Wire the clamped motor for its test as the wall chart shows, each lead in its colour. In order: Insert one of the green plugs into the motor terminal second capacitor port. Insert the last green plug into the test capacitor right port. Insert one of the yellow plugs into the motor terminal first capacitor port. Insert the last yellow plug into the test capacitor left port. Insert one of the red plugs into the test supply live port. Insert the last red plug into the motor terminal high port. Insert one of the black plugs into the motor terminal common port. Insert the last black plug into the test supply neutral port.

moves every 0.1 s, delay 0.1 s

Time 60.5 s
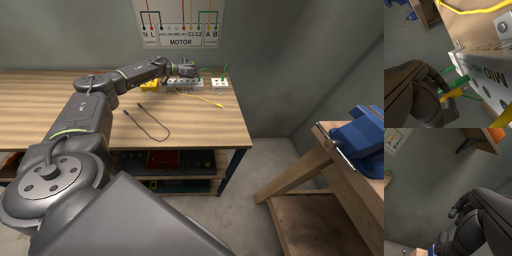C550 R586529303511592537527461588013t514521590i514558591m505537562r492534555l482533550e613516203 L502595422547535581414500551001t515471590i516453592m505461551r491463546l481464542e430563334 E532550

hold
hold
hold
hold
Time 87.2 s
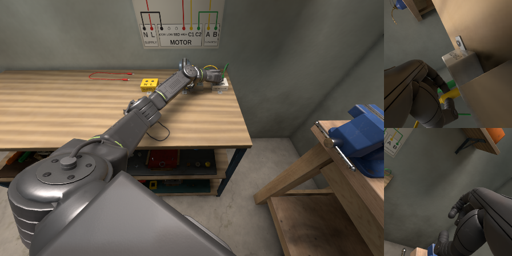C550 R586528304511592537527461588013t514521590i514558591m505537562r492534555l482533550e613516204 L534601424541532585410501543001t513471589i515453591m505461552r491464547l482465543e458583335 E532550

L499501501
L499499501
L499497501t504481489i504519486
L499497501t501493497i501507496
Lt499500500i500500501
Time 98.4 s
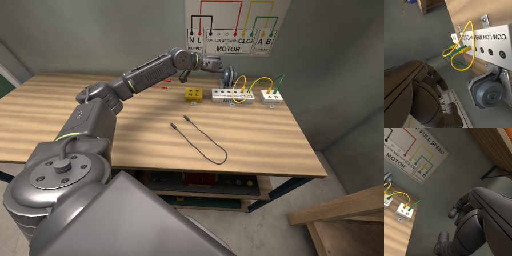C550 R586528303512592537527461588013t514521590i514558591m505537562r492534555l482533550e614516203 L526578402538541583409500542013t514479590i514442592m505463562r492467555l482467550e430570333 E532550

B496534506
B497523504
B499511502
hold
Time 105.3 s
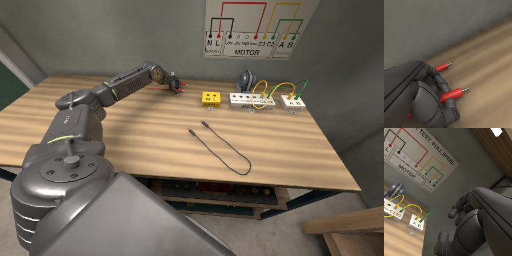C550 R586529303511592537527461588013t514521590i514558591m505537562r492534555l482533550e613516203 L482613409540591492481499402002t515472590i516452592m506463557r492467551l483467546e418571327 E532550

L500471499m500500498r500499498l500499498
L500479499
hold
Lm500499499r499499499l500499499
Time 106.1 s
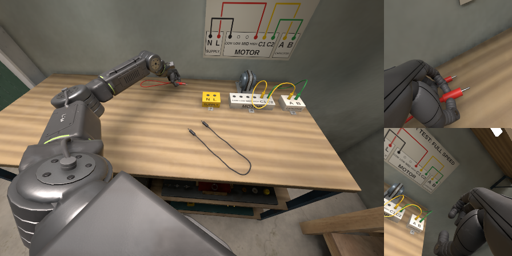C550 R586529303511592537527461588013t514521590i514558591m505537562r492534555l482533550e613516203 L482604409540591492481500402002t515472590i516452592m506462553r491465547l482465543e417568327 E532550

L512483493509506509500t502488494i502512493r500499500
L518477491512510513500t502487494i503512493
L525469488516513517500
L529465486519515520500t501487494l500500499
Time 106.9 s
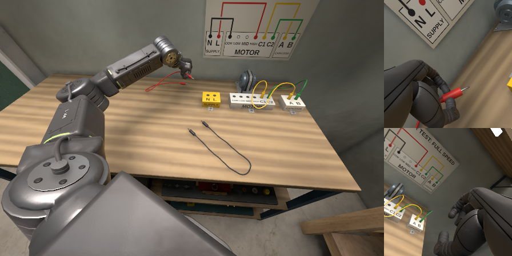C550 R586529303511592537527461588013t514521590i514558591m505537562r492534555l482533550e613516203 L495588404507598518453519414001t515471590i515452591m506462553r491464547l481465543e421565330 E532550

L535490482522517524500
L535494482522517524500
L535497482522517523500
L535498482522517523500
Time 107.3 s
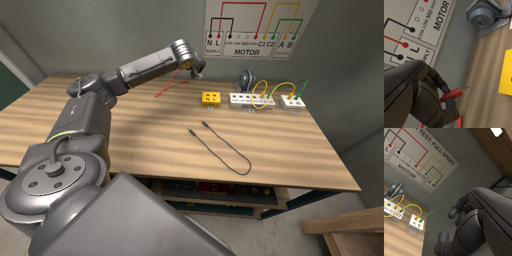C550 R586529303511592537527461588013t514521590i514558591m505537562r492534555l482533550e613516203 L506585399487589543432523430001t515471590i515452591m506462553r491464547l481465542e427564333 E532550

L534499482522517523500
L534498483522517524500
L532500483522517523500
L530503484521517522500
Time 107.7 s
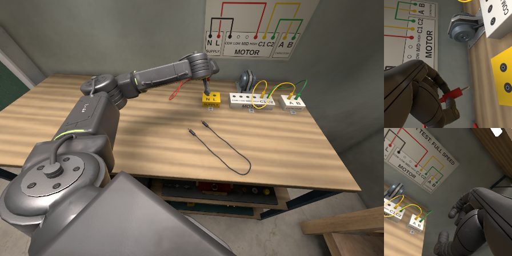C550 R586529303511592537527461588013t514521590i514558591m505537562r492534555l482533550e613516203 L517584394476571567415518450001t515471590i515452591m506462553r491464547l481465542e434565336 E532550

L525511486519515520500
L519517489517513518500e512505502
L512523492513510514500
L506525495510508511500
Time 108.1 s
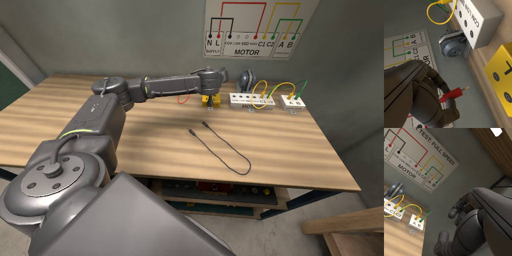C550 R586529303511592537527461588013t514521590i514558591m505537562r492534555l482533550e613516203 L525587391475548584405506468001t515471590i515452591m506462553r491464547l481465542e439567337 E532550

L503523497507505507500
L501517499504503505500
L500510499
L499505499501501501500
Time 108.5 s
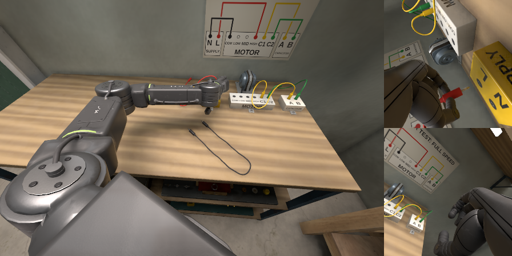C550 R586529303511592537527461588013t514521590i514558591m505537562r492534555l482533550e613516203 L526594390476540589404500474001t515471590i515452591m506462553r491464547l481465542e440569337 E532550

hold
hold
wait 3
L500500499
L500502500
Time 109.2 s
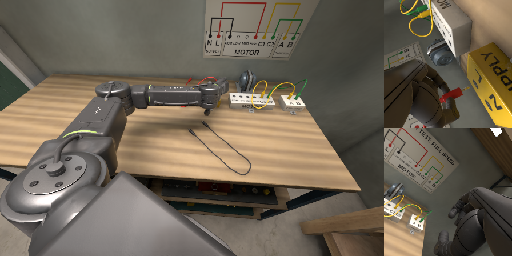C550 R586529303511592537527461588013t514521590i514558591m505537562r492534555l482533550e613516203 L526594390476539589403500474001t515471590i515452591m506462553r491464547l481465542e440570336 E532550

L499503500
L499504500
L499505499
L499505499
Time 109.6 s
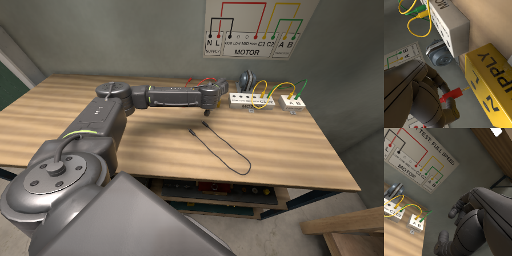C550 R586529303511592537527461588013t514521590i514558591m505537562r492534555l482533550e613516203 L526596391476539589403500474001t515471590i515452591m506462553r491464547l481465542e440570336 E532550

L500506499
L500505499
L500504499
hold
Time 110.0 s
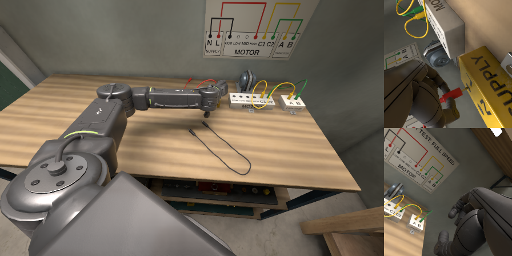C550 R586529303511592537527461588013t514521590i514558591m505537562r492534555l482533550e613516203 L526598391476539589403500474001t515471590i515452591m506462553r491464547l481465542e440571336 E532550

hold
Lt502486493i503513492
Lt503484491i504516490
Lt503481489i504518488
Lt504478485i505520484
L498501500t505476483i506522482
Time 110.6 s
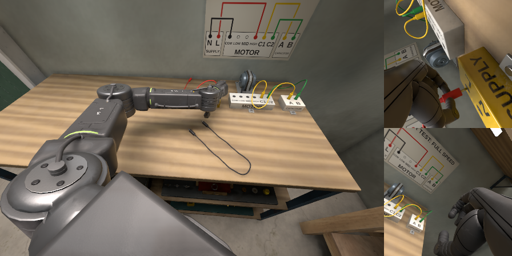C550 R586529303511592537527461588013t514521590i514558591m505537562r492534555l482533550e613516204 L526598391476539589403500474001t515471590i515453591m506462553r491464547l481465542e440572336 E532550

L498503500t505475482i506523481
L498505500
L498508500
L498511500i506523480
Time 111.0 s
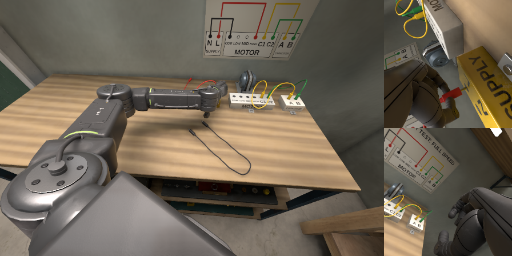C550 R586529303511592537527461588013t514521590i514558591m505537562r492534555l482533550e613516204 L526598391476539589403500474000t515470590i515452591m506462553r491464547l481465542e440572336 E532550

L498511500
L498512500
L498511500
hold
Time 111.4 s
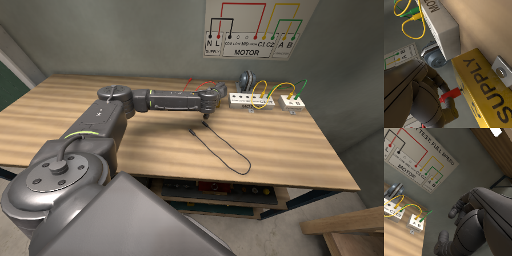C550 R586529303511592537527461588013t514521590i514558591m505537562r492534555l482533550e613516204 L526600391477538589403501474000t514470590i515452592m506462553r491464547l481465542e440573336 E532550

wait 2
L498504501
L497501501
L497499501
L497497501t503481488i504519486
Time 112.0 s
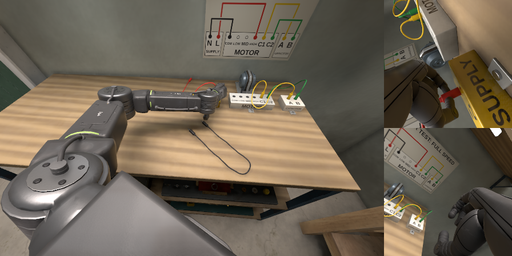C550 R586529304511592537527461588013t514521590i514558591m505537562r492534555l482533550e613516204 L526601391477539589403500474000t514470590i515452591m506462553r491464547l481465542e440573336 E532550

L498497500t500493496i501508496
Lt499500500i500500501
Lt499501500i500499500
L498498501t499502500i500499500
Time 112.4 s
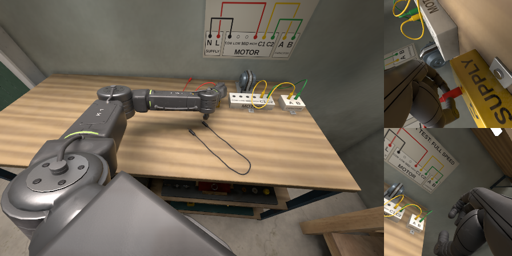C550 R586529303511592537527461588013t514521590i514558591m505537562r492534555l482533550e613516204 L525600391476539589403500474002t515471590i515451592m506462553r491464547l481465542e440573336 E532550

Lt499502499i500499499
Lt499506501i499495499m500500501r500501501l500500501
Lt500507501i499492499m500501505r500501504
L499499499t500505501m500500505r500501503l501502504
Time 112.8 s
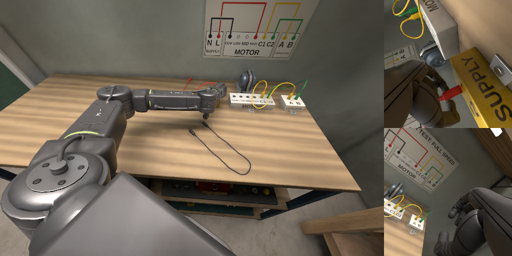C550 R586528303511592537527461588013t514521590i514558591m505537562r492534555l482533550e613516203 L525600391476539589403500474009t514476590i515446592m506462554r492465548l481465543e440573336 E532550

Li499497500m500500505r500502503l501502505
Lm500500505r500501504
L500498496i500501500
L501497493r500499503l500500501
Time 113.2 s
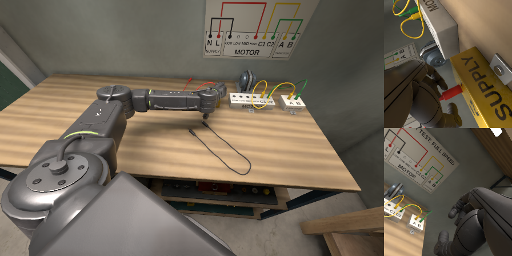C550 R586529303511592537527461588013t514521590i514558591m505537562r492534555l482533550e613516203 L525600391476539589403500474014t514479591i514442591m506463561r492466553l482467548e439573336 E532550

L503494487r500500502l500500501
L504489482l500500501
L506481475e504493503
L507472471l501500501e506489504
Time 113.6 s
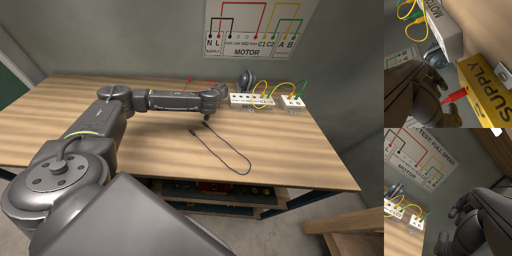C550 R586529303511592537527461588013t514521590i514558591m505537562r492534555l482533550e613516203 L526598387476539589403500474014t514479591i514442591m506463562r492466555l482467549e440572336 E532550

L508466469
L507463470
L506468476
L504475482
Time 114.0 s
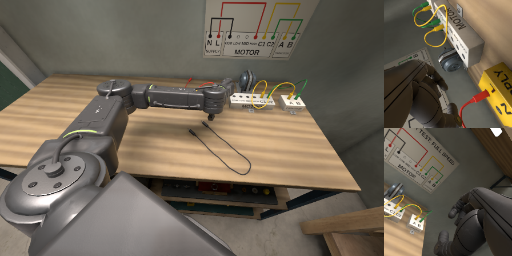C550 R586528303511592537527461588013t514521590i514558591m505537562r492534555l482533550e613516203 L529587377477539589403500475014t514479591i514442591m506463562r492466556l482467550e441569337 E532550

L502485490
hold
hold
hold
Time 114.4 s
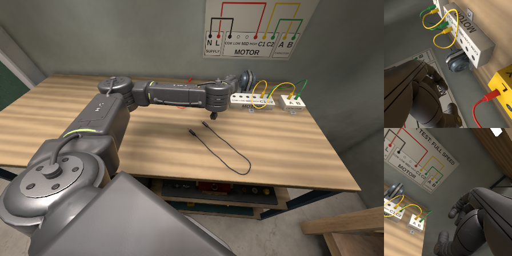C550 R586529303511592537527461588013t514521590i514558591m505537562r492534555l482533550e613516203 L530583374476539589403500474014t514479591i514442591m506463562r492466556l482467550e443567338 E532550

hold
L498498502500498497500
L495498505499496494500
L491497512498492489500
L487496517497488485500
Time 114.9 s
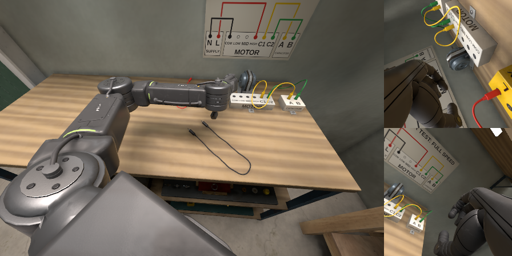C550 R586529303511592537527461588013t514521590i514558591m505537562r492534555l482533550e613516203 L529582375476540588404503472014t514479591i514442591m506463562r492466556l482467550e443567338 E532550

L483494524496484480500
L480493529496481476500e494504498
L478493531496479473500e494493500
L478495532495478472500e495478503
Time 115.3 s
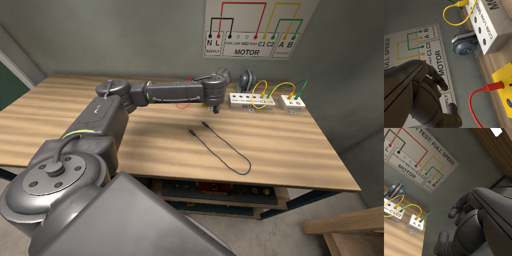C550 R586529303511592537527461588013t514521590i514558591m505537562r492534555l482533550e613516203 L523581383471551581414522455014t514479591i514442591m506463562r492466556l482467550e441569337 E532550

L478496531495478472500e496467504
L478498530495478472500e498463504
L478500530496478471500e498468502
L478503529496478471500e501474502
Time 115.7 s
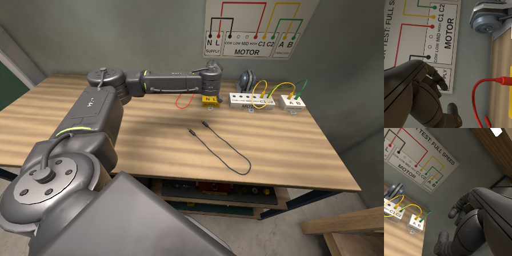C550 R586528303511592537527461588013t514521590i514558591m505537562r492534555l482533550e613516203 L517581393470564570438543434014t514479591i514442591m506463562r492466556l482467550e440560338 E532550

L479504528495478471500e503482502
L479505527495478472500e503491501
L479505527495478472500e503498501
L479506527495478472500
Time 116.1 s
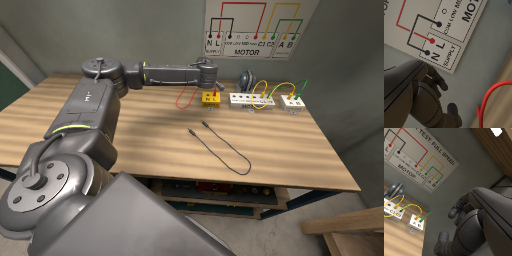C550 R586529303511592537527461588013t514521590i514558591m505537562r492534555l482533550e613516203 L510583402477577560472553420014t514479591i514442591m506463562r492466556l482467550e440553338 E532550

L479507527495478472500
L479509527496478472500
L479511526496478472500
L479513526496478472500
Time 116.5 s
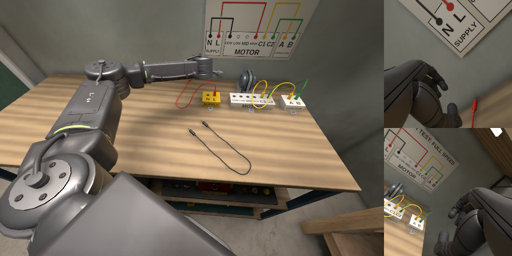C550 R586528303511592537527461588013t514521590i514558591m505537562r492534555l482533550e613516203 L504586411489586550510551415014t514479591i514442591m506463562r492466556l482467550e440555338 E532550

L480514525495478472500
L480516524495478472500
L481517523495478472500e509509501
L481518523496478472500e508508500
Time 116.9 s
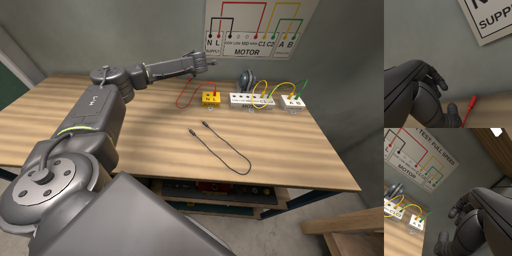C550 R586528303511592537527461588013t514521590i514558591m505537562r492534555l482533550e613516203 L498591420506589544546537419014t514479591i514442591m506463562r492466556l482467550e442559338 E532550

L482521521496479473500
L484524518496480474500
L488527513496482477500
L491526508497485481500
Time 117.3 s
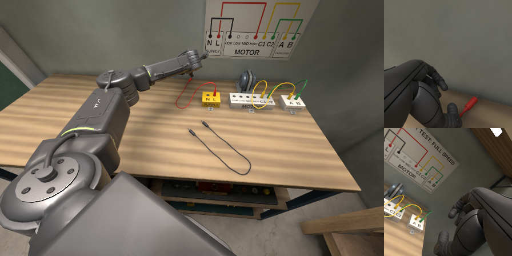C550 R586529303511592537527461588013t514521590i514558591m505537562r492534555l482533550e613516203 L493598427523587543572515432014t514479591i514442591m506463562r492466556l482467550e444562338 E532550

L494522504498489486500
L497517501499493491500
L499510500499496495500
hold
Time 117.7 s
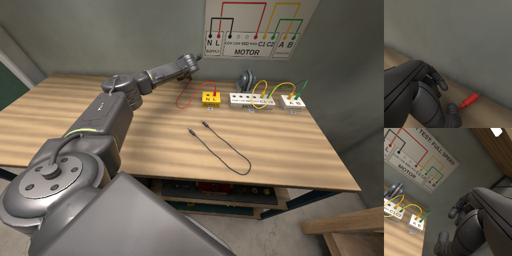C550 R586529303511592537527461588013t514521590i514558591m505537562r492534555l482533550e613516203 L491606428531584544581501441014t514479591i514442591m506463562r492466556l482467550e446566338 E532550

L499501499500499499500
hold
hold
hold
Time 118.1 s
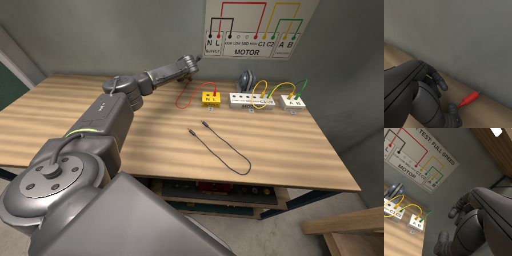C550 R586529303511592537527461588013t514521590i514558591m505537562r492534555l482533550e613516203 L491607428532584544582500442014t514479591i514442591m506463562r492466556l482467550e447567338 E532550

L502500501t500498500i500501500
L504502504500498500500t501494498i501505498m500500499r500500499l500500499
L508506509500497500500t500498499i500502499m499500500r500500499l500501500
L511509513500495500500t500501500i500499501m500500501r500500501
L511512514500495500500t500502501r500500501l500500501
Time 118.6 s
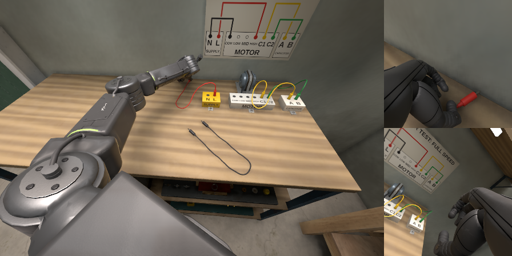C550 R586529303511592537527461588013t514521590i514558591m505537562r492534555l482533550e613516203 L492608430531584545583500444008t514475590i515446590m505463562r492466555l482467549e450567338 E532550

L510513512501495500500i500499501
L507512508
L504511504
L501508501
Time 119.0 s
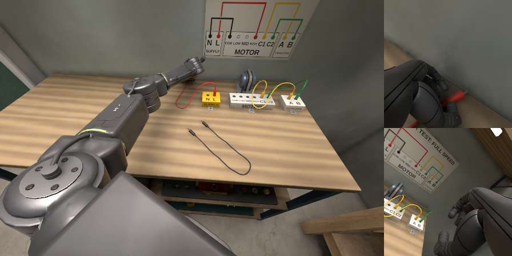C550 R586529303511592537527461588013t514521590i514558591m505537562r492534555l482533550e613516203 L496612434529584546585500448011t514477591i515444592m506463563r492466556l482467550e461568338 E532550

L500506499
hold
hold
hold
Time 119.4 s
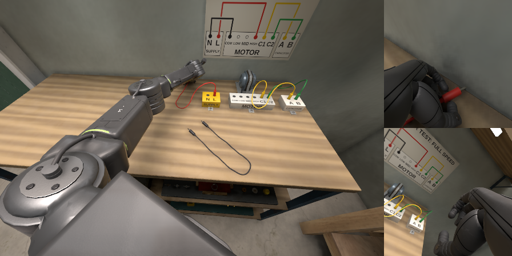C550 R586529303511592537527461588013t514521590i514558591m505537562r492534555l482533550e613516203 L496614435528584547585500448011t514477591i515444592m506463563r492466556l482467550e464569338 E532550

Lt500495500i500505500
hold
Li500505500
Li501505500
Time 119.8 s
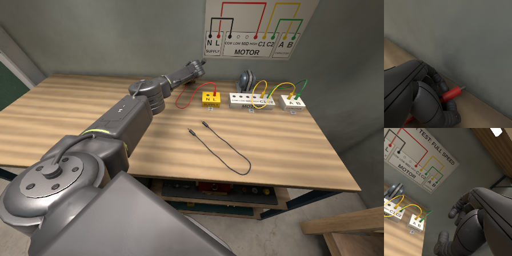C550 R586529303511592537527461588013t514521590i514558591m505537562r492534555l482533550e613516203 L496615435528584547586500448006t514474591i515447592m506463563r492466556l482467550e464569338 E532550

Lt500499500i501505500
Lt500502499i500501499
Lt501497498i501506497m500500499r500500499l500500499
Lt501491495i502510494m500500497r500500497l500500498
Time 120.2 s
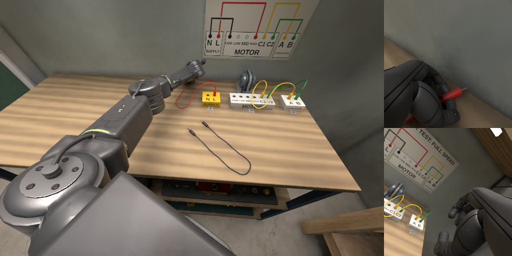C550 R586529303511592537527461588013t514521590i514558591m505537562r492534555l482533550e613516203 L496615435528584547586500448004t514474591i515451592m506463563r492466556l482467550e464569338 E532550

Lt501490496i502510495l501500498
Lt501494498i501506497m500500497r500500497l501500498
L499498498t500495499i500505498m500500497l501500498
L499496497r500500498l500500498
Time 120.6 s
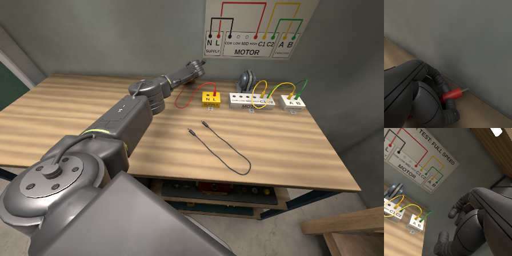C550 R586529303511592537527461588013t514521590i514558591m505537562r492534555l482533550e613516203 L496615435528584547586500448002t515473590i516453591m506463560r492466553l483467548e464569338 E532550

L497489493m500500497r500500498l500500498
L495479488t501495498r500500498l500500498
L493472485e472489504
L493470484t501494498i501506497m500500498r500500498l500499498e473487503
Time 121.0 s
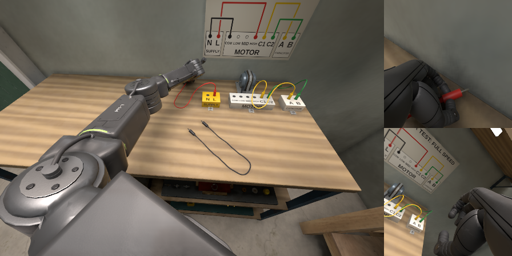C550 R586529303511592537527461588013t514521590i514558591m505537562r492534555l482533550e613516203 L495612434528584547586500448002t514473590i515452592m506463556r492467550l482467545e460569338 E532550

L494475486t501493497i501507496m500500498r500499498
Lt501492496i501508495m500500498
L498493495499500500500t501491496i502509495m500499498l500499499
Lt501495498i501506497r500499499
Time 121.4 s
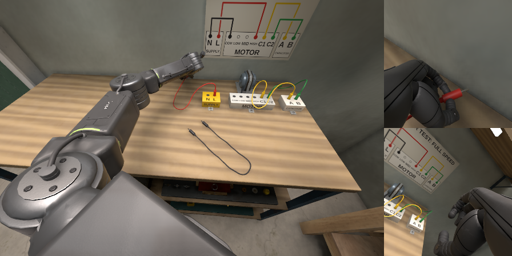C550 R586528303511592537527461588013t514521590i514558591m505537562r492534555l482533550e613516203 L494604430528584547586500448002t514472590i515453591m506463554r492466548l482466544e452565339 E532550

Li501505498
hold
Li501505497r499499499
L501498499501501501500t501493497i501507496m500500501r499499500
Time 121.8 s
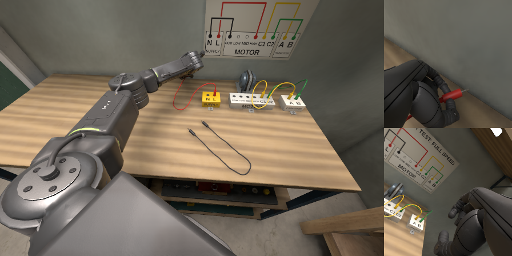C550 R586528303511592537527461588013t514521590i514558591m505537562r492534555l482533550e613516203 L494603429528584546586500448003t514473590i515452592m506462552r492465547l482465543e451565339 E532550

L504496497502503503500t501489495i502511493
L508493495503506506500t502487494i503512492
L514489491505510510500i502513492
L521485488508515514500
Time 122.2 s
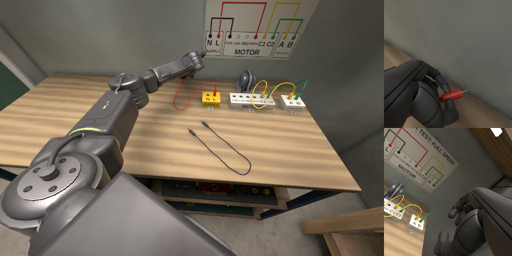C550 R586528303511592537527461588013t514521590i514558591m505537562r492534555l482533550e613516203 L495603429527584547584503446002t514472590i516453591m506462553r491464547l482465543e451565339 E532550

L528481484511520518500m500500499
L532478482512524521500
L534476481513526522500t503487493
L534476480513526523500t503484492i502515490e497491501
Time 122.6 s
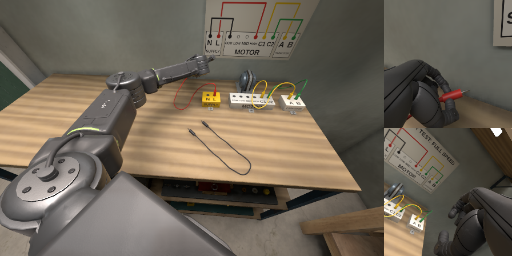C550 R586528303511592537527461588013t514521590i514558591m505537562r492534555l482533550e613516203 L502597425521583551569524432002t514472590i517453591m506462553r491464547l482465543e450564339 E532550

L535477480513526523500t503481490i503517488e498489501
L536477480513526523500t503483491i503516489r500499499e500489501
L536479479513526523500t504482490i504517488e500490501
L536480479513527523500t503483491i503516490l500499500e500489501
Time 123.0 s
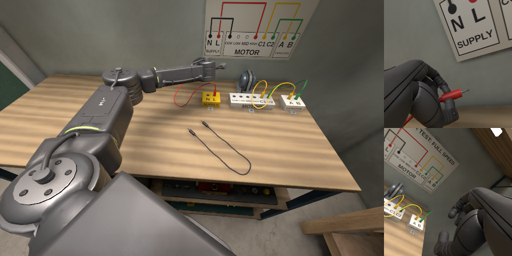C550 R586529303511592537527461588013t514521590i514558591m505537562r492534555l482533550e613516203 L514590419515580558538549422001t514472590i516453591m506462552r491464547l482465543e448560339 E532550

L537482479514527524500t504482490i504517488
L537483479514527524500t503483491i503516489
L537485478514526523500t504482489i504517487
L537487478513526523500t504479487i505519485
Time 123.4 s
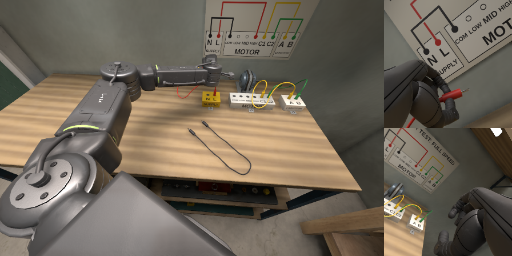C550 R586528303511592537527461588013t514521590i514558591m505537562r492534555l482533550e613516203 L526583413513575565498566425001t514472590i516453592m506462552r491463547l481464543e448557339 E532550

L538489478513526523500t504477485i505521483e507488502
L538492478513527524500t505475483i506523481e509488501
L537494478513527523500t505475482i506523480e510487501
L537497478513527523500e509487500
